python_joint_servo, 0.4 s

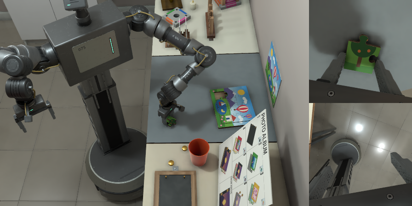R joints -18 141 38 114 -75 46 146, 414 -367 1418, 0 0 -100, 0 -100 0, 110. L joints 67 36 -110 117 -67 -32 11, 347 238 913, 0 0 -100, 40 -92 0, 56. Torso joints 932. Base. Camera 1416 -296 2557, -57 25 -78, 49 87 -8
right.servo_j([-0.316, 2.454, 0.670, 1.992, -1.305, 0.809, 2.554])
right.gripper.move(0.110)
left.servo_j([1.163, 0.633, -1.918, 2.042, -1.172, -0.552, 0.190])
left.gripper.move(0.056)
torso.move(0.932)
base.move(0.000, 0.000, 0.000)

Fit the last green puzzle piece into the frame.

right.servo_j([-0.316, 2.455, 0.671, 1.993, -1.305, 0.809, 2.556])
left.servo_j([1.191, 0.662, -1.910, 2.086, -1.198, -0.536, 0.227])
left.gripper.move(0.050)
